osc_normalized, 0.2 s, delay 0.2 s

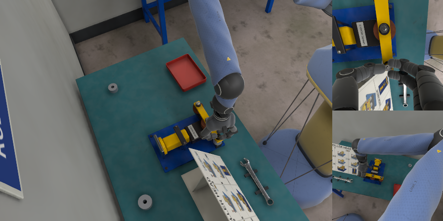R 617 -65 119, -1 0 -100, -99 10 1, 3, tips 0 -16 158, 15 9 160, -15 11 160. Base. Camera 909 352 1182, -11 -50 -86, -93 35 -8

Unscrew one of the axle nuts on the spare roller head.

[-0.003, -0.001, -0.005, -0.002, -0.012, 0.578, 1.00, 0.000, 0.000, 0.000, 0.000, 0.000, 0.000, 0.000, 0.000, 0.000, 0.000, 0.000, 0.000]
